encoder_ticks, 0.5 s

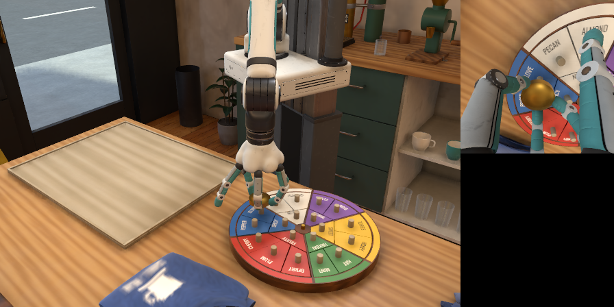R joints -57 41 96 0 42 -34, 371 472 78, 0 -1 -100, -2 100 -1, 43, tips 0 -30 146, 95 -31 143, 18 24 146, -17 24 146, -91 -30 144. Torso joints 758. Base. Camera 803 1179 637, -40 -79 -47, -88 47 -3
1403,2519,3145,2043,2528,1662,43,0,-30,146,95,-31,143,18,24,146,-17,24,146,-91,-30,144,758,0,0,2048

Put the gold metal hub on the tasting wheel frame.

1304,2608,3007,2052,2573,1761,29,0,-15,139,100,-32,140,10,12,140,-10,14,141,-90,-29,145,758,0,0,2048
